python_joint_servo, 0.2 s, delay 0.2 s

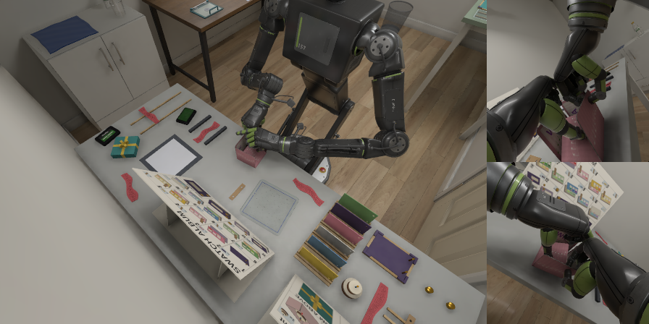R joints 21 9 -50 120 -11 -93 45, 423 0 57, 18 3 -98, 98 10 18, 0, tips 15 34 106, 20 47 105, 6 45 62, -10 43 56, -22 42 51. L joints 29 41 -54 104 111 -16 -65, 462 10 75, 33 -63 -70, -32 62 -71, 71, tips 18 11 123, 14 -106 124, 6 -44 74, -10 -40 66, -22 -39 60. Torso joints 448. Base. Camera 888 419 838, -38 -39 -84, -70 72 -3
right.servo_j([0.373, 0.157, -0.880, 2.103, -0.194, -1.623, 0.781])
right.gripper.move(0.000)
right.move_thumb(0.015, 0.034, 0.106)
right.move_index(0.020, 0.047, 0.105)
right.move_middle(0.006, 0.045, 0.062)
right.move_ring(-0.010, 0.043, 0.056)
right.move_little(-0.022, 0.042, 0.051)
left.servo_j([0.512, 0.714, -0.943, 1.813, 1.933, -0.272, -1.135])
left.gripper.move(0.071)
left.move_thumb(0.018, 0.011, 0.123)
left.move_index(0.014, -0.106, 0.124)
left.move_middle(0.006, -0.044, 0.074)
left.move_ring(-0.010, -0.040, 0.066)
left.move_little(-0.022, -0.039, 0.060)
torso.move(0.448)
base.move(0.000, 0.000, 0.000)

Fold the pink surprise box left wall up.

right.servo_j([0.378, 0.153, -0.885, 2.090, -0.192, -1.623, 0.776])
right.move_thumb(0.016, 0.038, 0.105)
right.move_index(0.023, 0.035, 0.095)
right.move_middle(0.006, 0.045, 0.063)
right.move_little(-0.021, 0.042, 0.051)
left.servo_j([0.491, 0.673, -0.938, 1.773, 1.929, -0.283, -1.178])
left.gripper.move(0.067)
left.move_thumb(0.018, 0.008, 0.124)
left.move_index(0.016, -0.105, 0.124)
left.move_little(-0.021, -0.039, 0.059)
torso.move(0.447)
